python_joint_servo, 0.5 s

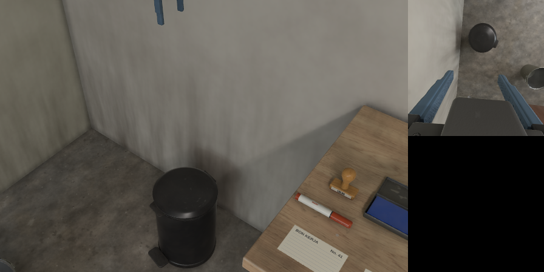R joints -146 81 111 89 -83 -68 56, -15 434 1066, 4 1 -100, -3 -100 -1, 80. Torso joints 856. Camera 696 -488 1720, -39 60 -70, 84 55 1
arm.servo_j([-2.540, 1.418, 1.935, 1.554, -1.441, -1.179, 0.972])
arm.gripper.move(0.080)
torso.move(0.856)

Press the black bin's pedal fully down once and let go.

arm.servo_j([-2.604, 1.071, 1.627, 1.513, -1.129, -1.429, 1.014])
